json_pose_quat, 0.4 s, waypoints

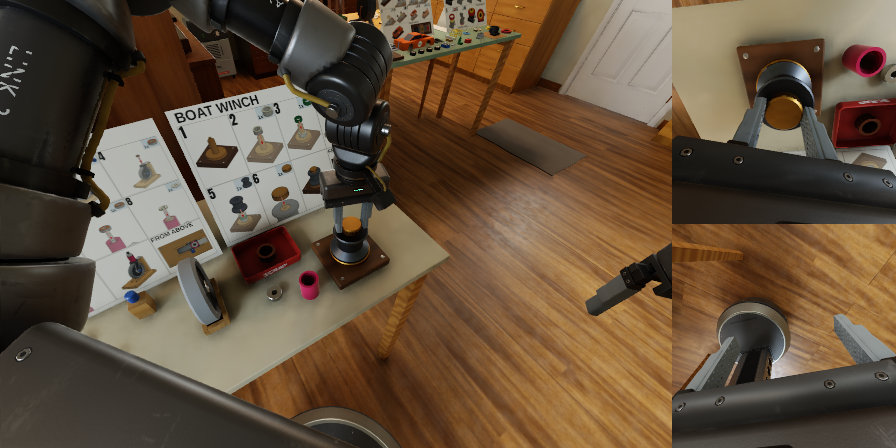R 392 -324 939, 0 0 -100, 0 -100 0, 110. L 476 106 893, 0 0 -100, -52 85 0, 41. Base. Head 18 48. Camera 125 24 1288, 64 21 -74, 31 -95 0
{"right": {"position": [0.392, -0.324, 0.939], "rotation": [0.000, -1.000, 0.000, 0.001], "gripper": 0.110}, "left": {"position": [0.476, 0.106, 0.893], "rotation": [0.001, 0.271, -0.963, 0.000], "gripper": 0.041}, "base": [0.000, 0.000, 0.000], "head": [0.314, 0.838]}

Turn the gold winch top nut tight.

{"left": {"rotation": [0.001, 0.270, -0.963, 0.000], "gripper": 0.056}, "head": [0.312, 0.838]}
